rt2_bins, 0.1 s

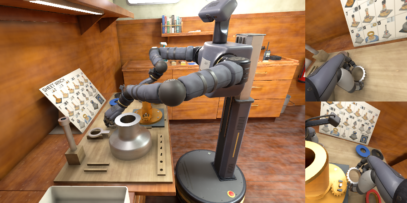R 473 -52 104, 9 20 -97, 88 -47 -2, 33, tips 15 13 124, 15 78 125, 7 44 65, -10 41 57, -21 41 52. L 650 111 29, 8 -19 -98, -92 -38 0, 32, tips 15 -14 124, 15 -78 125, 7 -44 66, -9 -40 58, -21 -40 53. Base. Camera 454 867 510, -4 -90 -43, -100 6 -4

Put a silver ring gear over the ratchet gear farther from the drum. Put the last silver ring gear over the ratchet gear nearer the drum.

0 124 139 124 127 126 124 207 128 128 128 128 128 128 128 129 127 128 128 128 128 128 128 128 128 128 128 128 128 209 128 128 128 128 128 128 128 128 128 128 128 128 128 128 128 128 128 128
